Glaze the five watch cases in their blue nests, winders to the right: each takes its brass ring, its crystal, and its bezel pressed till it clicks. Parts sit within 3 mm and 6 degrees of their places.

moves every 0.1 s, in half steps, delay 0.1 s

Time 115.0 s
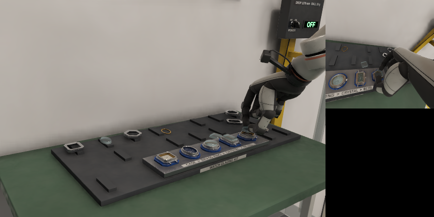C518 R562580466473596498489499599011t524543655i525588657m509564589r485561579l469559572e642443390

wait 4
R503498501
hold
hold
R502500499
R504504498
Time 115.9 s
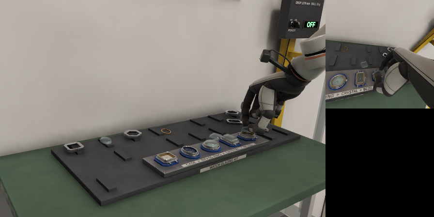C518 R562580466472596497489500599011t524543655i525588657m509564589r485561579l469559572e642443390

R504508498
R502510499
R503508501
R503506501
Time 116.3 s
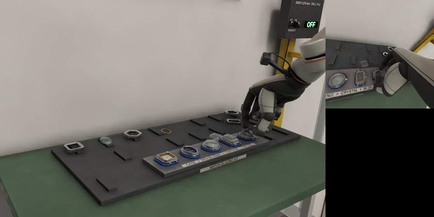C518 R562582466472596497489500599011t524543655i525588657m509564589r485561579l469559572e640444391

R502504499
R502502499
hold
hold
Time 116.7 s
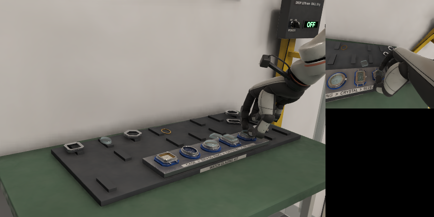C518 R562583466472596498489499599011t525543655i526588657m509564589r485561579l469559572e640444392

Rt501505498i501495498
Rt499500500i500499500
Rt500499500i500501500
Rt500498500i500502500
Rt500497500i500503500
hold
hold
Rt500498500i499502500
hold
Rt500498501r501500500l499500500
Ri500501501
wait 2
R503488501t499493501i499508500m500499505r499499502l501500502
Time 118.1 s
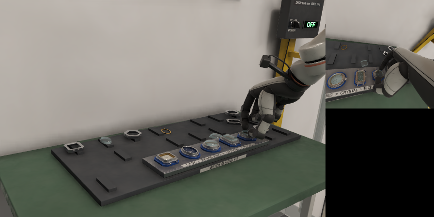C518 R562583466472596497489500599017t525540655i525591657m509564589r486561579l468559572e640444392

R503478505502502499500t498488502i498512500m500499508r499499505l502497507
R500476525501506497500t499493499i499509499m500499508r500495507l501498505
R500482550501512493500t499499499i499502500m500500509r500498509l501498507
R501490583501522488500t500503499m500500508r500500506l500500504
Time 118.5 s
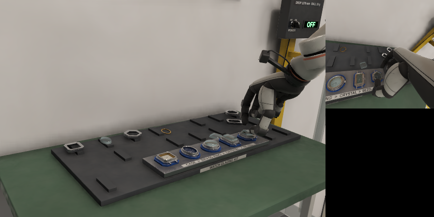C518 R562579469473596499491499600031t523530656i523602657m509563596r486559584l469557577e641443391

R502494606500528484500i500498500m500499507r500500506l500501504
R500498620500532482500r500500503l501500502
R500498627500534482500r500500503l501500502
R500496627498534483500r500500502l501499501
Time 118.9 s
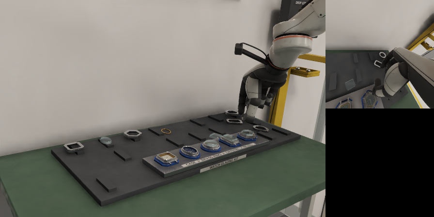C518 R563579490484599502511500599027t523533655i523600656m509562605r486557592l469557582e632449401

R501496622498534483500l500499501
R502502606499528485500
R502508580501522488500l501499501
R501510549502514492500
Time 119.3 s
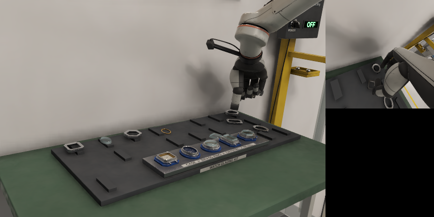C518 R563579515496600499534502594027t523533655i523600656m509561605r486557594l469556584e621462417

R502512521
R503506505
R503500501
hold
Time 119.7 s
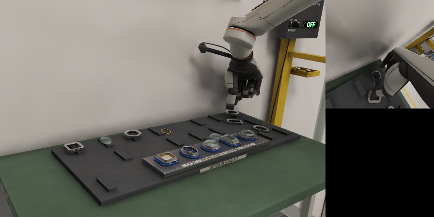C518 R563582522499600500539501592027t523533655i523600656m509561605r486557594l470556584e618469422

hold
R502506499
R502514499
R502520499
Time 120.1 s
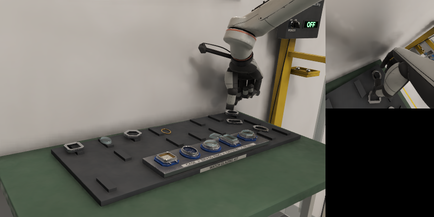C518 R563582522499600500539500592027t523533655i523600656m509561605r486557594l470556584e617469422

R502516499
R502510499
R502504499
R504502498
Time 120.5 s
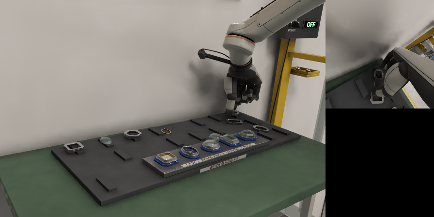C518 R563586522499600500539500592027t523533655i523600656m509561605r486557594l470556584e616470423

hold
hold
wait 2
Rt501505500i500497500
Rt501507500i501495500
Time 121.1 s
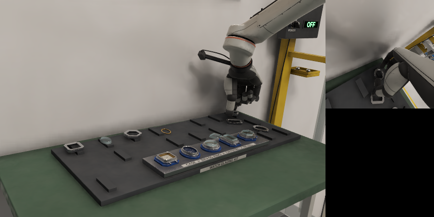C518 R563587522499600501539500592026t523533655i523600656m509561605r486557594l470556584e616471423

Ri501495500
Ri501495500
Rt500500499i500498499r500500499
Rt500501498i500496498m500500498r500500497l500500498
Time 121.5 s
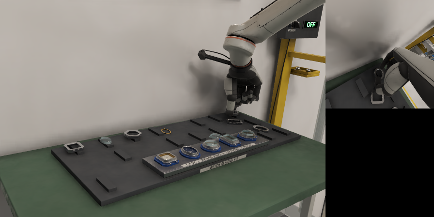C518 R563587522499600501539500592019t524538656i524596657m509561605r486557594l470556584e616471423

Rt500503498i500496498m500500497r500500496l500500497
Rm500500496
Rt501505499i501496499m500500496r500501497l500501498
Ri501495499r500501497l500501498
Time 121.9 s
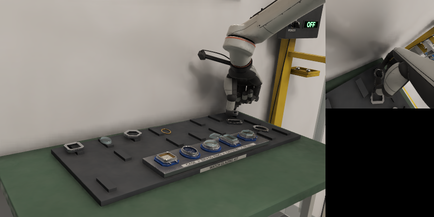C518 R563587522499600501539500592020t524537655i524595656m509562602r486557591l470556581e616471423

Rt501506498m500501497r500501497l501501498
R502494499t501507498i501494498r500501497l501500498
R501484497
R500470491t500508497i501492497m500500498r499501498l500500498
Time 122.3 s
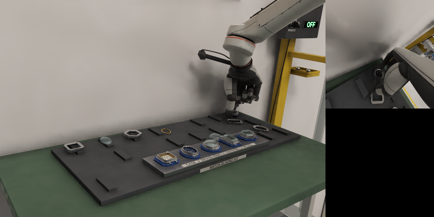C518 R563586522499600501539500592020t524537655i524595656m509562598r486558587l470557579e616470423

R491464471
R482466444t500510497i501491497m500500497r499501498l500501498
R469478412
R461490389t501511496i502490496m500500498r500501498
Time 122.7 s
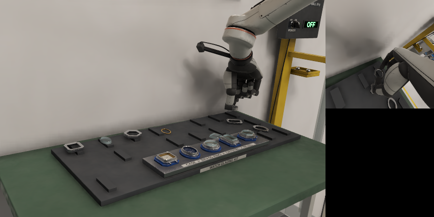C518 R560580513499600501539499592020t524538655i524595657m509563596r485559585l469557577e617466418

R456500376
R456500374t501512496i502488495m500500498r500500498l501500499
R456500374
R456500371t502513496i502487495m500501498r500501498l500501498
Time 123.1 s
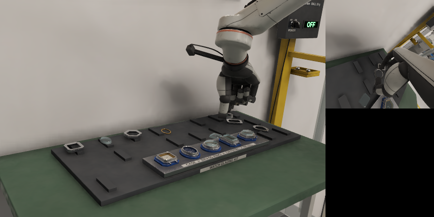C518 R550579487499600502539499592020t524538655i524595657m509563593r486559583l469558576e615460406

R456500371
R456498374t501514495i502486494m500501498r500501498
R458498379t501515494i502485494l501500499
R461500389
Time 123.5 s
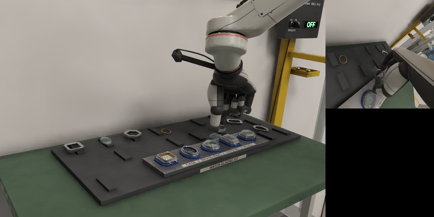C518 R540579460499600502540498592020t524538655i524595657m509564591r486560581l469559574e613457395

R471500416t501516494m500500499r500501498l500501499
R482500446
R492500477
R499500494
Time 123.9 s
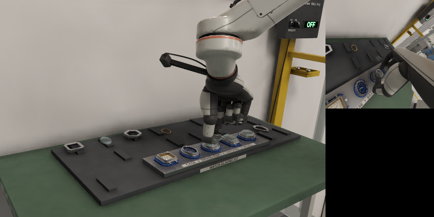C518 R535579444499600502540499592020t524538655i524595657m509564590r486561580l469560573e610457388

hold
hold
R502504499
R502510499
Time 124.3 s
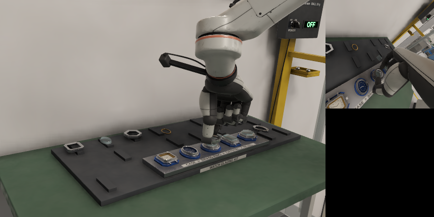C518 R534580444499600501539500592020t524538655i524595657m509564590r486561580l468560573e610457387

R502514499
R502512499
R502508499
R502504499
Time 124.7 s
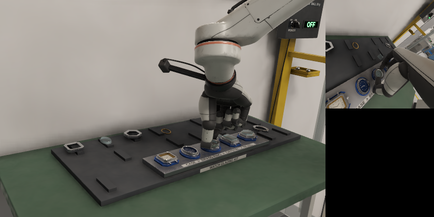C518 R534583444499600500539500592020t524538655i524595657m509564590r486561580l468560573e609459388

hold
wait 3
R503508501
R503514501
R502522499
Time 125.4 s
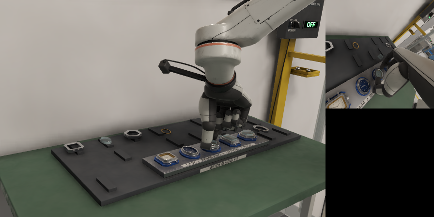C518 R534583444499600501539500592020t524537655i524595657m509564590r486561580l468560573e608459388

R502526499
R502526499
hold
R503516501
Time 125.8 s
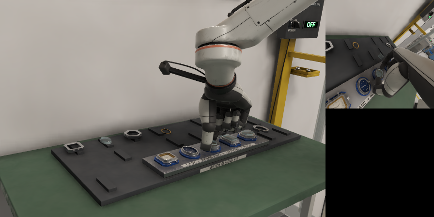C518 R534584444498600501540500592021t523537654i524595656m509564590r486561580l468560573e608459388

R504508500
R504504500
R504502500
hold
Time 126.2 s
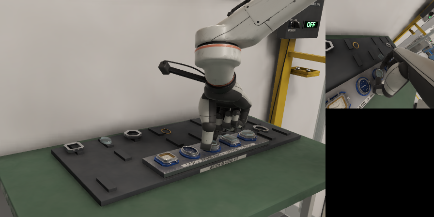C518 R534584444499600501539500592021t523537654i524595656m509564590r486561580l468560573e608459388

R502502499
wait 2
R503500501
R503496501
R503494501
hold
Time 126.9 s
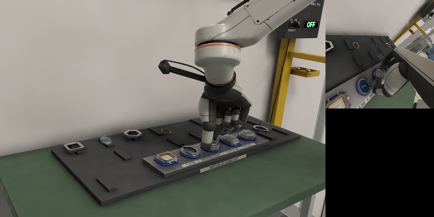C518 R534583444499600501539500592020t524537655i524595657m509564590r486561580l468560573e608459388

R502496499
hold
hold
hold
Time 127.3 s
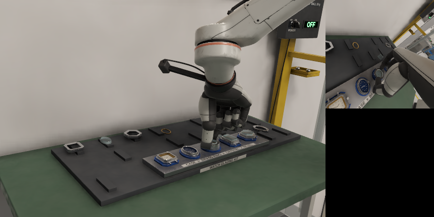C518 R534583444499600500539500592020t524538655i524595657m509564590r486561580l468560573e608459388

R502500499
R502502499
R502502499
R502504499
hold
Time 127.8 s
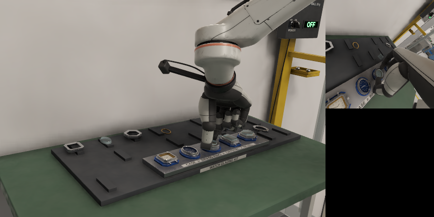C518 R534583444499600501539500592020t524538655i524595657m509564590r486561580l468560573e608459388

hold
Rt501508497i502492497m500500499
Rt499500500i500499500m500500499
Rt500499500i500501500m500500501
Rt500498500i500502500m500500501
Rt500497500i500503500
Rt500496500i500503500
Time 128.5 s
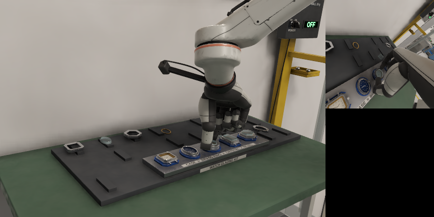C518 R534584444499600501539500592022t523537655i524596657m509564590r486561580l468560573e608459388

Rt499496500i499504500
Rt500498500m500499502r500499502l500499502
Rm500499507r500498506
Rm500498510r500498505l501498504
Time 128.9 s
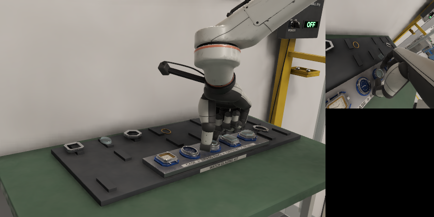C518 R534584444499600501539500592028t523532655i523600657m509563591r486561580l468560573e608459388

Rm500499510r500498509l502497508
Rm500500507
Rm500500505r500499507l500500504
Rl500500503
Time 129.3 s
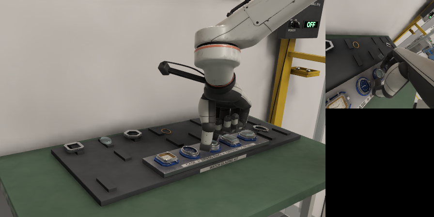C518 R534584444499600501539500592027t523533655i523601657m509562603r486558590l470556581e608459388

hold
R503490501t501506500i501496500r500500501l501499502
R504478503
R509472518500496500500i501496500
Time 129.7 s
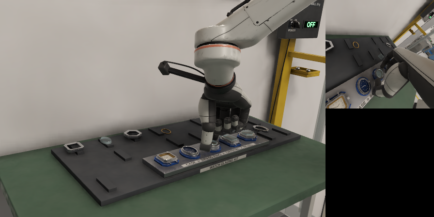C518 R534583444499600501539500592026t523534655i523600657m509561605r486557593l469556584e608459388

R523476542500492500500t500501499i500498499
R538484575500488500500t500505498i501494498m500500497r500500497l500500498
R551492604500482500500t500498500i500498500m499500500r499500500l500500501
R558496621500480500500t500502499i500495499m500500498r500500498l500500499
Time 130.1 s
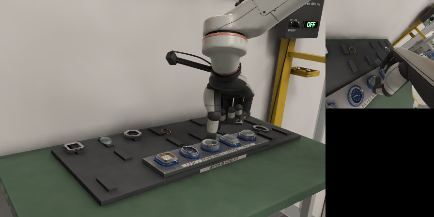C518 R538579453500600500534500594018t524539654i524595656m509562605r486557593l470556584e613456391

R560498625501480502500t500498501i499502501m500500502r500500502l500500502
R560498625503478501500
R562498625503478501500
R558502617503480501500l501500500
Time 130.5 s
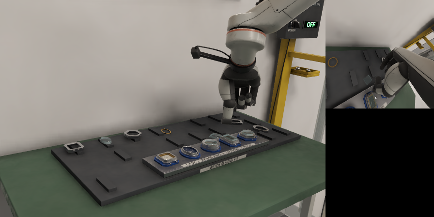C518 R550579480500600499519501598017t524539654i524594656m509561605r486557594l469555585e621454400

R549510601504484503500
R537518573504488503500
R521520539
R509516513504498500500
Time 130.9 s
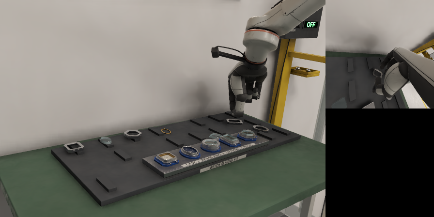C518 R561581502499600499505501600019t524538655i524595657m509561605r486557594l470556585e625456410

R502506504
hold
hold
hold
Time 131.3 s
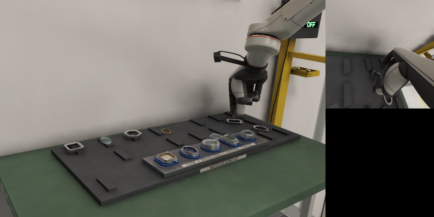C518 R561583504500600500504500600019t524538655i524595657m509561605r486557594l470555585e624457411

R503508496
R503516496
R502518499
R502514499
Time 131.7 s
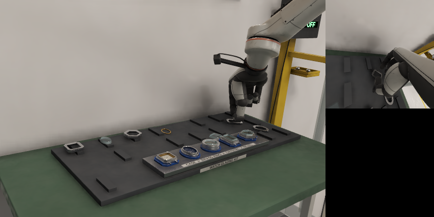C518 R562586504500600500505500600019t524538655i524595657m509561605r486557594l470555585e624458412

R502510499
R502506499
R502502499
hold
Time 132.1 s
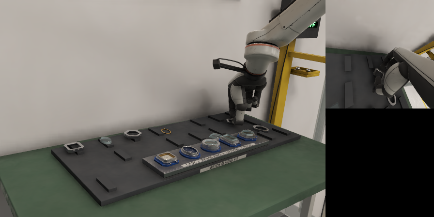C518 R561588504500600501505499600019t524538655i524595657m509561605r486557594l470555585e623459413

hold
hold
Rt500506500i500495500
hold
Ri501495500
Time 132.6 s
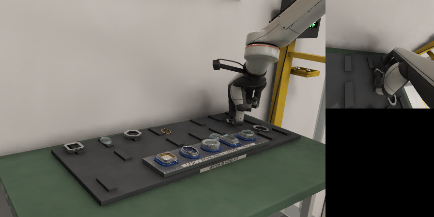C518 R561589504500600501505499600015t524541655i524593657m509561605r486557594l470555585e623459413

Rt500499500i500498500
Rt500502498i501495498m500500498r500500498l500500499
Rt501508496i502490495m500500496r500500496l500500496
Rt501510496i502489495m500500495r500500496l501500496
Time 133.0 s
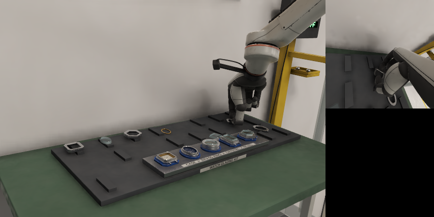C518 R561589504500600501505499600013t524542654i525590657m509561604r486557593l470556584e622459413

Rt502513495i502488495m500500495r500500496l501501496
Ri502487495m500500495r500500496l501501496
Rt502514494m500500496r500500496
Rt501515494i502486494m500500496r500501496l500501497
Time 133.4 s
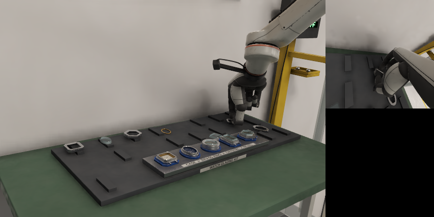C518 R561589504500600501505499600013t524542655i525590657m509562598r486557588l470557579e623459413

Rt502516494m500500496r500501496l500501497
hold
R502492499i503485493m500501496r499501496l500501497
R503478496
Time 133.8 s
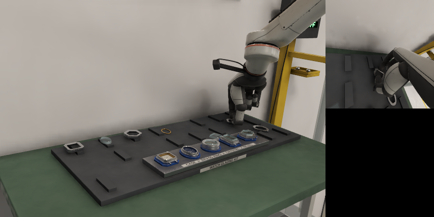C518 R561588504500600501505499600013t524542655i525590657m509562593r486558583l470558575e623459413

R498464483500508500500
R493454461500520500500m500502498r500502498l500501498
R482458432500536500500
R475476402500552500500
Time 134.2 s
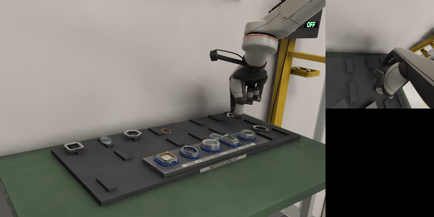C518 R560581499499600501515499599014t525542655i525590657m509564590r486559580l469559573e624457409

R469492383499560498500
R468500376496564497500
R468500376496564497500
R469500383497562499500
